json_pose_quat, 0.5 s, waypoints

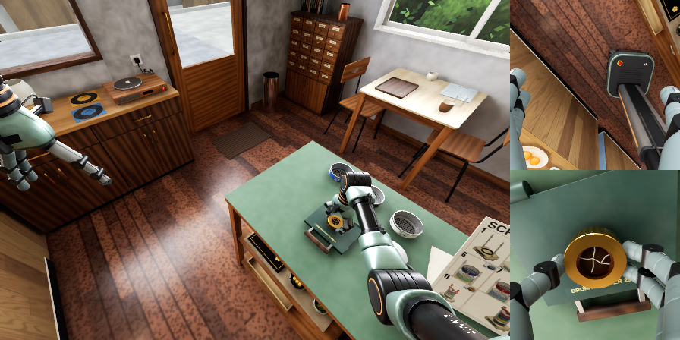R 556 -317 43, 0 0 -100, -89 -46 0, 49, tips 0 -34 145, 12 33 147, -12 32 147. L 411 362 472, 0 0 -100, 0 -100 0, 126, tips 0 75 145, 12 -74 147, -12 -74 147. Base. Camera 134 0 782, 69 -1 -72, -2 -100 0
{"right": {"position": [0.556, -0.317, 0.043], "rotation": [0.001, 0.853, -0.522, 0.000], "gripper": 0.049, "thumb": [0.000, -0.034, 0.145], "index": [0.012, 0.033, 0.147], "middle": [-0.012, 0.032, 0.147]}, "left": {"position": [0.411, 0.362, 0.472], "rotation": [0.001, 1.000, 0.000, -0.001], "gripper": 0.126, "thumb": [0.000, 0.075, 0.145], "index": [0.012, -0.074, 0.147], "middle": [-0.012, -0.074, 0.147]}, "base": [0.000, 0.000, 0.000]}

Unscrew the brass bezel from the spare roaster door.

{"right": {"position": [0.556, -0.318, 0.045], "rotation": [-0.001, 1.000, -0.005, 0.000], "gripper": 0.034, "thumb": [0.000, -0.004, 0.135], "index": [0.012, 0.010, 0.140], "middle": [-0.012, 0.009, 0.140]}}
